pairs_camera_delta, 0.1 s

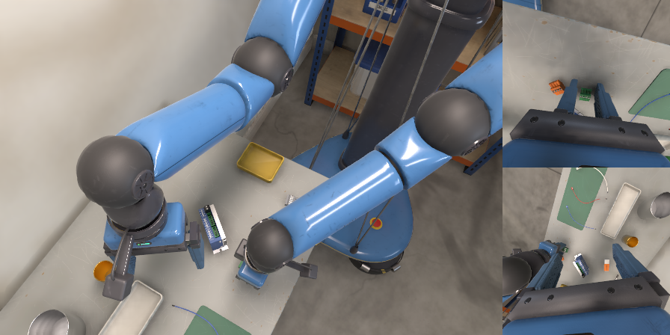R -130 139 568, 4 61 79, -100 9 -1, 94. L 4 209 789, -12 41 90, -46 78 -42, 34. Camera 812, 0 -47 -89

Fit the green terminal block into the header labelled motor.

L: position x=+0 y=+0 z=+0 grip=-34
